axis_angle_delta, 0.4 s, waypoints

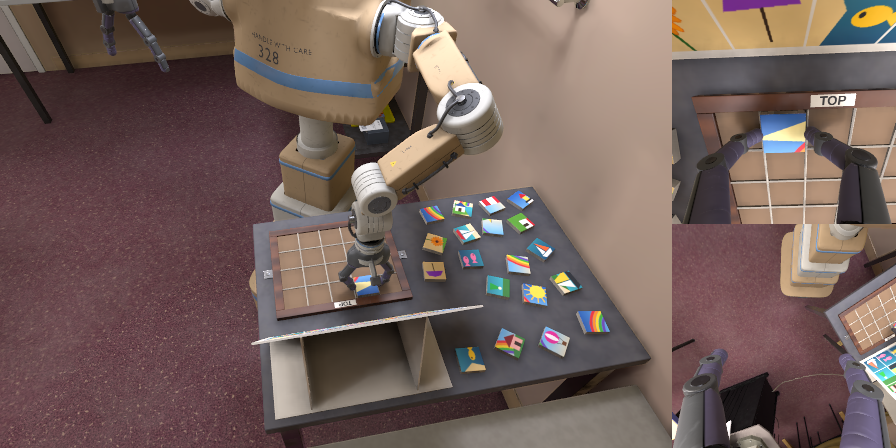R 351 -209 434, 0 0 -100, 0 100 0, 126, tips 0 -74 146, 0 74 147. L 383 347 26, -1 -1 -100, 62 -79 0, 46, tips 0 31 146, 0 -31 146. Base. Camera 893 550 860, -58 -32 -75, -47 88 -1

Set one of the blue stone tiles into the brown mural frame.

right position: 0.0 0.0 0.0; rotation: 0.71 -0.70 -0.09 0.1
left position: -0.7 1.3 1.7; rotation: 0.14 0.06 0.99 3.1; gripper: 6.7; thumb: 0.0 1.2 0.0; index: 0.0 -1.1 0.0
base: 0.0 0.0 0.0
